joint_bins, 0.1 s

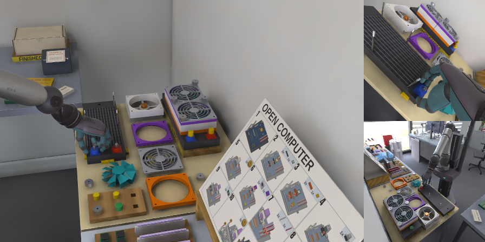R joints -4 3 8 125 -19 18 27, 459 84 47, -1 1 -100, 100 4 -1, 33, tips 15 23 124, 23 71 125, 6 71 125, -10 41 64, -22 40 58. Torso joints 501. Base. Camera 245 -1001 848, 36 76 -54, 91 -41 2

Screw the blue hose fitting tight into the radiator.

138 129 133 127 163 131 79 89 128 128 128 128 128 128 128 128 128 128 128 129 128 128 128 128 128 128 128
